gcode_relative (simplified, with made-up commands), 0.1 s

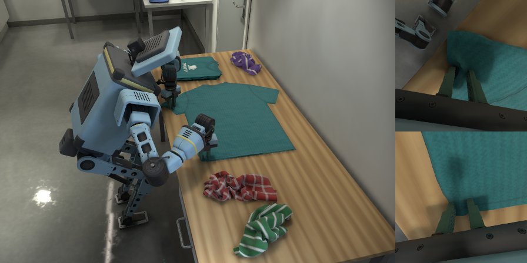R 359 -445 794, 1 0 -100, 99 -15 1, 24. L 333 15 794, 0 0 -100, 91 42 0, 24. Base. Camera -70 -1495 1893, 27 72 -64, 94 -35 0

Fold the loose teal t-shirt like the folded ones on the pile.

T1 G91 G1 X1.1 Y-0.3 Z0.1 A0.1 B0.3 C0.0 S19.9
T2 G91 G1 X0.9 Y0.5 Z-0.1 A-0.2 B0.1 C-0.1 S20.6
